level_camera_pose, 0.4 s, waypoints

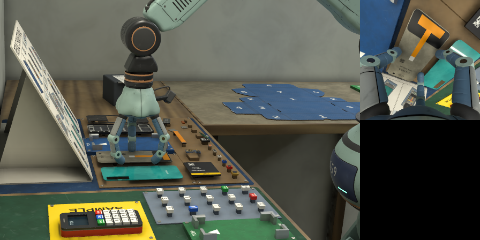R -71 411 1215, 0 100 0, 23 0 -97, 74, tips 0 -51 146, 36 24 146, -34 22 146. Base. Camera 435, 1 26 96, 100 -6 0
R482603554500600500523500403074t500500500i500500500m500500500 B500500500

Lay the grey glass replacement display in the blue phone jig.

R481598560500600500524500403059t500508499i495494499m502496499
